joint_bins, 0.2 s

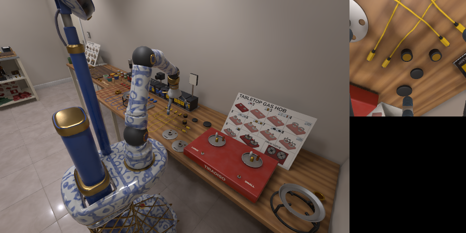R joints -33 16 -5 108 0 51 10, 450 206 141, 9 2 -100, 94 31 9, 142, tips 0 -83 147, 71 41 146, -71 41 146. Torso joints 528. Base. Camera -168 -584 731, 51 66 -56, 79 -61 1

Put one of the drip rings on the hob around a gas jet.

108 138 133 113 124 131 148 255 128 128 128 128 128 128 128 128 128 128 128 128 128
